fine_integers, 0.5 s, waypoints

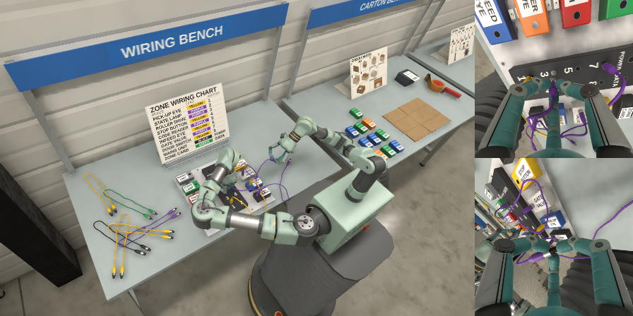R 452 -31 149, 0 64 -77, -87 -38 -32, 13, tips 0 -16 132, 11 6 132, -13 7 132. L 469 254 106, 0 0 -100, 96 29 0, 9, tips 0 11 146, 11 -7 146, -11 -7 147. Base. Camera -163 764 1332, 48 -42 -77, -58 -81 9
45197,-3073,14892,-21669,12564,4542,1288,0,-1590,13214,1112,607,13237,-1277,738,13187,46864,25440,10575,18710,25232,-42,869,0,1093,14606,1106,-679,14581,-1129,-669,14664,0,0,0

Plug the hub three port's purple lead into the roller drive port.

45216,-2977,14899,-21663,12553,4534,0,0,-892,12723,1013,487,13264,-507,-92,12487,46924,25505,9516,18712,25219,93,0,-200,93,14002,-214,49,13814,550,330,13574,13,80,2
